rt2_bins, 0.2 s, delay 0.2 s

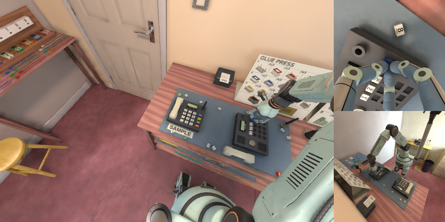R 515 -125 869, 0 0 -100, 3 -100 0, 6, tips 0 -11 147, 8 5 147, -10 6 147. Base. Camera 33 235 1508, 44 18 -88, 38 -92 0

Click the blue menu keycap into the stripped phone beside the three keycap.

0 128 128 121 128 128 128 255 128 128 128 128 128 128 128 128 128 128 128 128
